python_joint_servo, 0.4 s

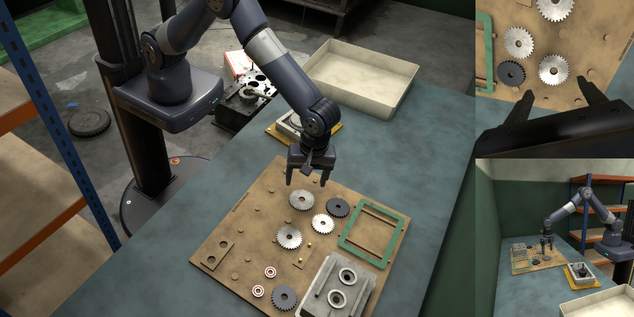R joints 8 55 66 0 59 50, 610 -72 88, 0 1 -100, -85 -53 0, 81. Torso joints 520. Base. Camera 800 -662 811, -39 56 -73, 82 58 0
arm.servo_j([0.133, 0.958, 1.149, 0.008, 1.038, 0.874])
arm.gripper.move(0.081)
torso.move(0.520)
base.move(0.000, 0.000, 0.000)

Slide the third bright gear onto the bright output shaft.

arm.servo_j([0.155, 1.025, 1.123, 0.005, 0.995, 0.848])
